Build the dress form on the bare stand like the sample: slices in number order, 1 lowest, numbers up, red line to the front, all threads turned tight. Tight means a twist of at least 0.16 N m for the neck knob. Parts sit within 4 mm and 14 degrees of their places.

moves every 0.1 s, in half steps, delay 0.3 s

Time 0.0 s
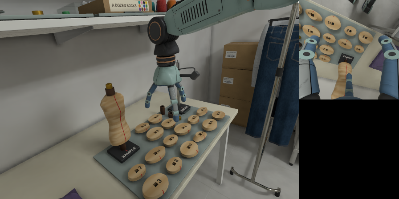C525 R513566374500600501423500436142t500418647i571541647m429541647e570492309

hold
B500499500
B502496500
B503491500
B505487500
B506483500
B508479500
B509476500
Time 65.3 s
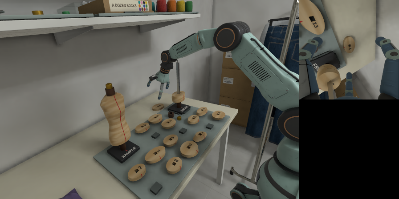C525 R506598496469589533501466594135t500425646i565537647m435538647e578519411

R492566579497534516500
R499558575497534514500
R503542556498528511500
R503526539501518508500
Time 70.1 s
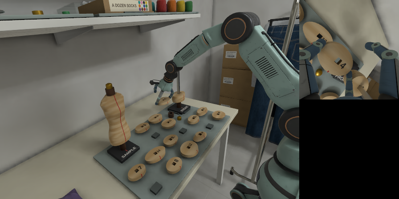C525 R514603480466585541541474587107t500432647i544525648m443533647e588505397

R597502468497498499500
R582506481500498500500
R563508492500498500500
R554510498t501511501m510487501
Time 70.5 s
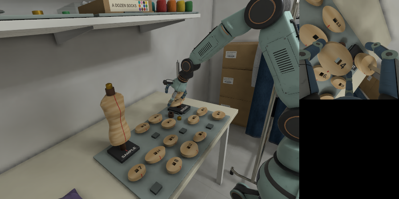C525 R533601468465584541539474588107t500432647i544525648m443533647e600496387

R552510498
R551510499499498498500t501511501
R551510501500498500500t501511501
R553512500t501511501
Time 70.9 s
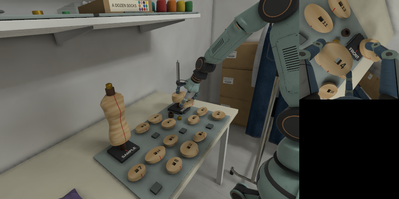C525 R547602466464584540538474589107t500432647i544525648m443533647e604494383

R556512501t501511501
R575518501500498500500t501511501
R596522502t501511501
R603522502500498500500t501511501
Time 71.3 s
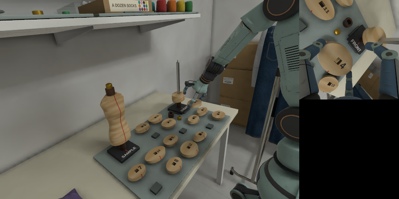C525 R558605466463584540538474589107t500432647i544525648m443533647e606494382

R603524502t501511501
R587534501502498499500t501511501
R570544500t501511501
R540552500t501511501
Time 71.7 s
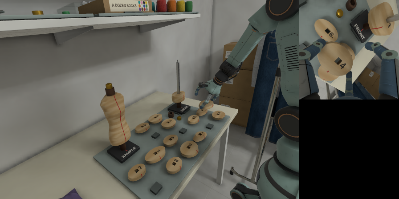C525 R579609466462584539537475590107t500432647i544525648m443533647e609493383

R513554500t501511501
R502544499499500498500t501511501
R499528498t501508501m508491501
R499512498t500503500m502497500
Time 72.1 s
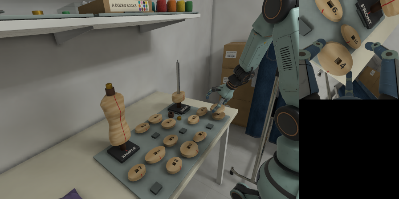C525 R592619466462584540536474590107t500432647i544525648m443533647e610497393

Rt500499500i501501500m499500500
R500500500t500497500i503502500m497501500
Rt500495500i505503500m496502500
Rt500494499i516509499m493504500
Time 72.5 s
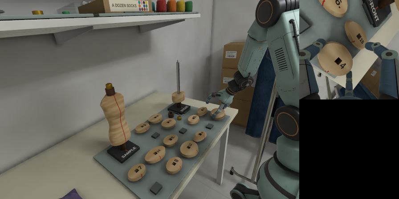C525 R592625466462584539536474590108t500431646i544525648m442534646e609498396

Rt500499500m497502500
Rt500502500m501499500
Rt500503501
Rm502499500
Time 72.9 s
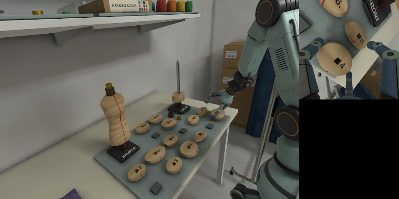C525 R592625466462584539536474590125t500426646i554532648m436537646e609498396

R500498500t500497500i504502499m498502500
R500486500t500497500i504502500m497502500
R502474499499496498500t500497500i504502500m497502500
R506468494502484493500
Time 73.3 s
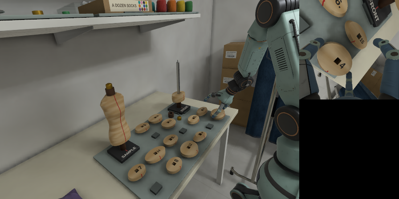C525 R592624466462584539536474590127t500428647i561535647m438536646e609498396

R511470490505468485500t500499500i501501500
R516484486507454478500
R517500483506448475500
R519508481505444473500
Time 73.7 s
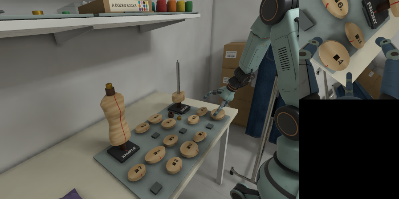C525 R593618464463585536522471593135t500424647i565538647m435538646e610496390

R519510481505444473500
R519510481508446474500
R519510481508446474500
R519510481506446475500
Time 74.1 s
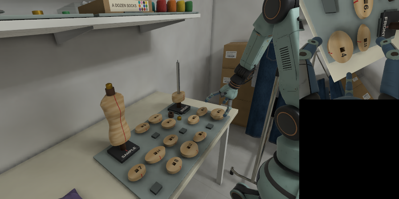C525 R597619460467590527482466592135t500424647i565538647m435538646e610495389

R515508484505452477500
R509504490503472486500
hold
R500502500499500498500
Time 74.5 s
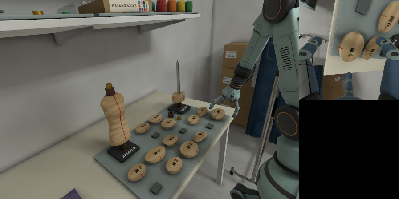C525 R601621456476595519437470572135t500424647i565538647m435538646e610495389

hold
R500500500
R499500498500500500500
R503500497501494497500
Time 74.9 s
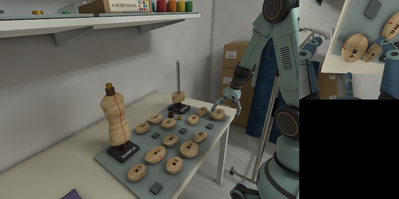C525 R602622455478596519434472569135t500424647i565538647m435538646e610495389

R504502494502488493500
R503502497501490496500
hold
hold
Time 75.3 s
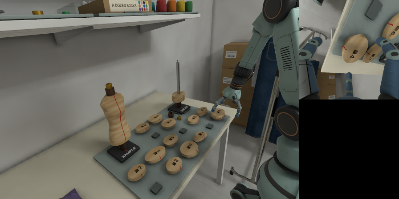C525 R602622455479596518431472567135t500424647i565538647m435538646e610495388

hold
R500516500
R503532501
R503538501
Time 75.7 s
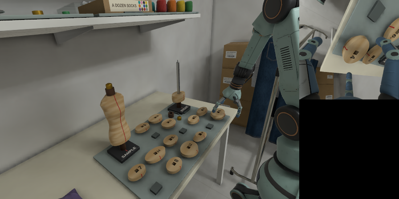C525 R602622455480596518429473565135t500424647i565538647m435538646e610495388

R500536500
R500530500
R500524500t500507500i495497500m506497500
R500514500t500513500i490494500m511494500
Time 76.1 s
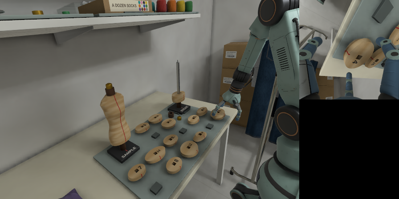C525 R603629455480596518429473565135t500424647i565538647m435538646e610497394

R500508500i490494500m511494500
Rt500507500i501500500m499500500
R499502498i498499501m502499501
Rt500495501i492496502m508496502
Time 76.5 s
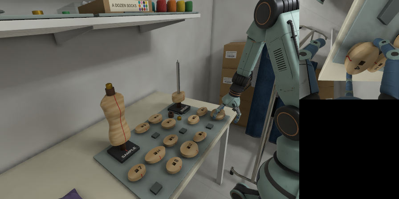C525 R603633455480596518429473565121t500434647i561535646m440534646e609499398

R500502500t500498502i487493502m513493502
R500500500t500502501i484492501m516491501
Rm516492501
R500498500t500503500
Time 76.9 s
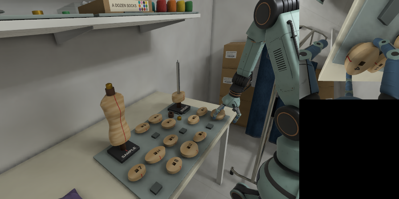C525 R602633455480596518429473565120t500434648i560533647m440533647e609499399

R500494500
R500488500
R502482499
R500478500i485497502
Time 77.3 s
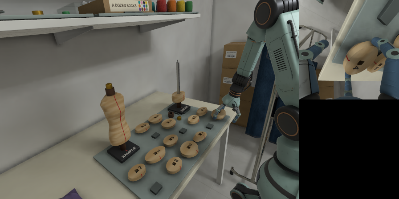C525 R602632455480596518429473565114t500438648i560530646m441529646e609499398

R500476500
R500484500
hold
hold
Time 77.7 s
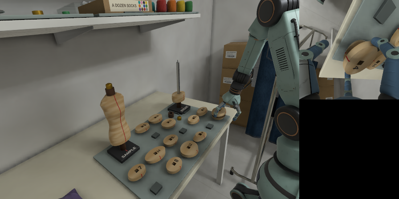C525 R603628455480596518429473565113t500439648i560529647m441529646e610497394

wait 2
R499476503
R495448504
R483424512
R471410521
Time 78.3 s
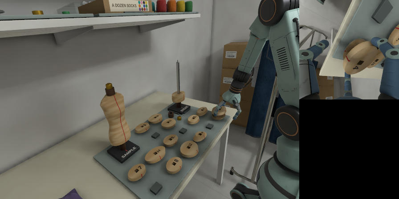C525 R602627455480596518429473565113t500439648i560529647m441529646e610496392

R461404527501500502500
R456402531
R456404531503500501500
R456404531
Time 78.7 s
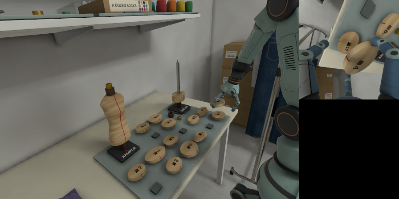C525 R598609458480596518429473565113t500439648i560529647m441529646e610493380

R458406530501500504500
R458406530
R456406531
R456406531501500502500
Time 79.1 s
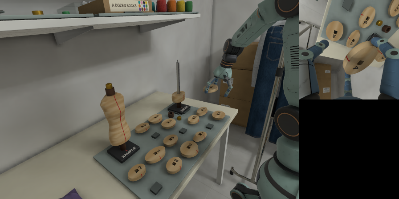C525 R588588465479596519429472565113t500439648i560529647m441529646e610491374

R453406534501500504500
R451412535
R446426540
R438440546503500501500
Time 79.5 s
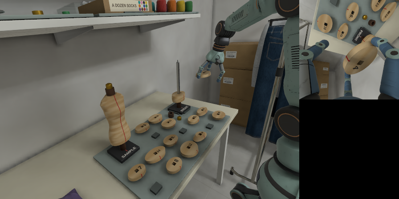C525 R578567471478595520430470565113t500439648i560529647m441529646e609492376

R432458552
R428474555
R428488555
R432496552
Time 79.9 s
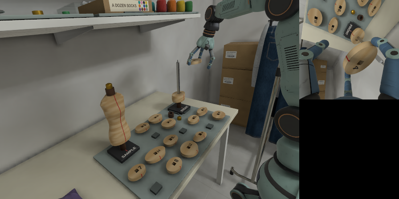C525 R566551481477595521430469565113t500439648i560529647m441529646e606495388

R446500540501500504500
R465500527
R486498514
R495500504
